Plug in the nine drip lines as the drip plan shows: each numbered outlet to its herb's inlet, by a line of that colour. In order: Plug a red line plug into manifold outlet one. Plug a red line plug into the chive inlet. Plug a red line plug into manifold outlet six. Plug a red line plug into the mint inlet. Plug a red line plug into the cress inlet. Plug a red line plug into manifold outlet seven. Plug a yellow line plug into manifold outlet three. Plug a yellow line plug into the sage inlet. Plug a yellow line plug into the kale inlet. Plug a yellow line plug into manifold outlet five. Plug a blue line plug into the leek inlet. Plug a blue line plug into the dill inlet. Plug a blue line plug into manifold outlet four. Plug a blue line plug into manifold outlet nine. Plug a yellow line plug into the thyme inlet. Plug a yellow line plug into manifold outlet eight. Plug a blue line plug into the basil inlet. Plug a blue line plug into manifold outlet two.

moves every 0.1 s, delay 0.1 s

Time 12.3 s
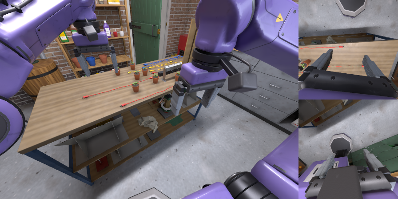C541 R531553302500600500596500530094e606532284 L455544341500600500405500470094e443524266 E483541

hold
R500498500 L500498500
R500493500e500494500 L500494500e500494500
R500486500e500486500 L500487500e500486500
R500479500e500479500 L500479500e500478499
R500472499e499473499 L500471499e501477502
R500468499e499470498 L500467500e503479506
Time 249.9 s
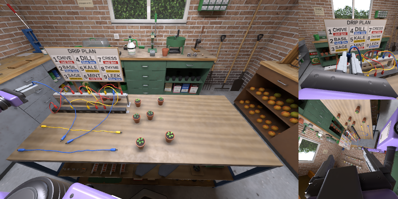C542 R604512269435551556463544418094e632561205 L343579367523507597595519476013e370576240 E515542

L484550545490488492500
L485550545490488492500
L488550546490489492500
L491548547491491493500
L495541547492493494500
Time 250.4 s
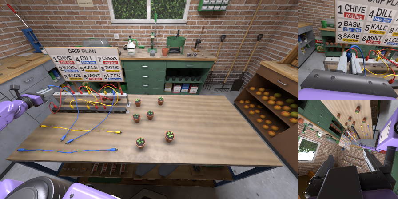C542 R604512269435551556463544418094e632561205 L337600386508519598599506490013e370577258 E515542

L497532546494494496500
L500520539
L501511531
L501504519
hold
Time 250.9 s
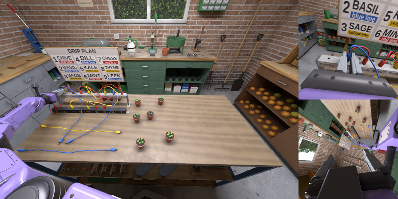C542 R604512269435551556463544418094e632561205 L335613403503526596600501497013e377578280 E515542

hold
hold
hold
hold
L500501501
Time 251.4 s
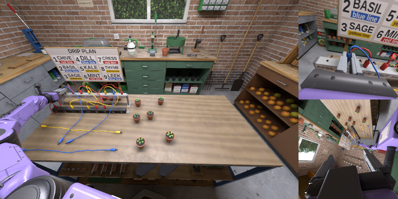C542 R604512269435551556463544418094e632561206 L336614405502526597600500498013e378579284 E515542

L500502500
L500504500
L500506500
L500508500
L500508500
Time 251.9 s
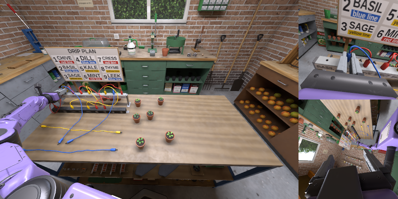C542 R604512269435551556463544418094e632561206 L336615406502526597600500497013e379579285 E515542

L500507500
hold
hold
hold
L500509501
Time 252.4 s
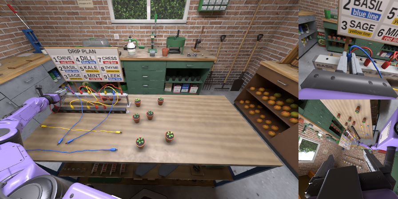C542 R604512269435551556463544418094e631561206 L335616406502525597600500498013e379580285 E515542

L500513501498500500500
L500515501497500500500
L500517502496500500500
hold
L500513501
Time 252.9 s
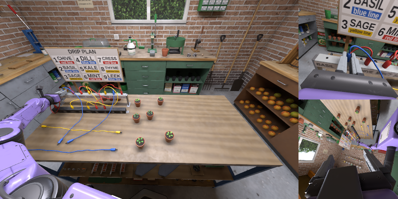C542 R604513269435550556463544418094e631561206 L335618406502525597600500498013e379581287 E515542

L500506501498501500500
L500501501499501499500
L500500501
L500499501
L500499501500500500500
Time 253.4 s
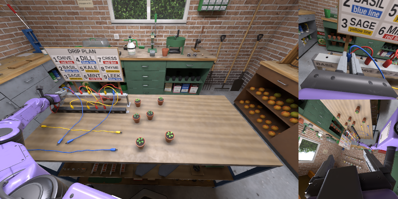C542 R604512269435551556463544418094e632561206 L335618405502526597600500497013e379580286 E515542

hold
hold
hold
L500500501500500500516
hold
hold
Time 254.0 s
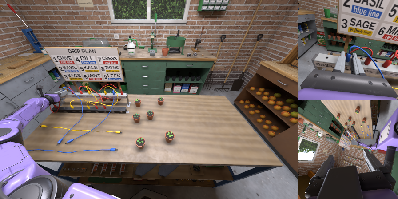C542 R604512269435551556463544418094e632561206 L335617406502526597600500497030e379580285 E515542

L500501500
L499500494
L499498484
L499492470
L499482458
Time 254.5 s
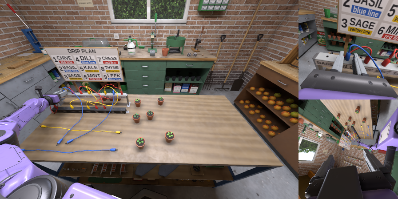C542 R604512269435551556463544418094e631561205 L335617403502526596600500497029e378580283 E515542

L499474450
L499468446
L499468447
L500473450
L500479457e499486456
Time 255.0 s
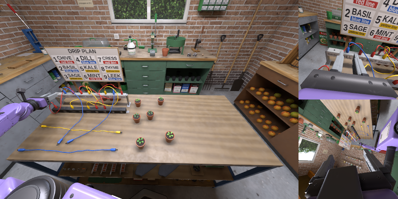C542 R604512269435551556463544418094e632561206 L335606380502526596600500498029e370575253 E515542

L500486467e501487467
L500491478
hold
hold
L500500499
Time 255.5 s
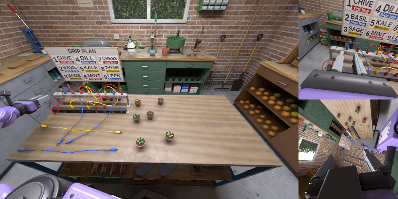C542 R604512269435551556463544418094e632561206 L335602371502526597600500498029e370572244 E515542

hold
hold
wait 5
L504504493495497500500
L507509487489494499500
L510514479482491499500
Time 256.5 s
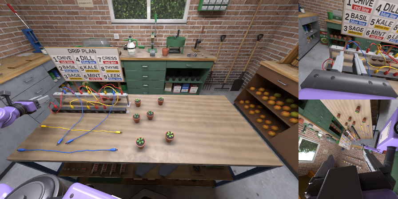C542 R604512269435551556463544418094e632561205 L335603370501529596600500499029e370571244 E515542

L514516475477490498500
L517518471473490497500
L520520469470490496500
L521521468468491496500e538424534
L523522466467493495500
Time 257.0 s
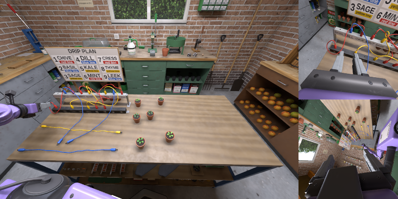C542 R604512269435551556463544418094e632561206 L341610359490560580599498514029e377545244 E515542

L523522465466496494500
L523522463465498494500
L522521462465502494500
L522520461466505494500
L522518461467508495500
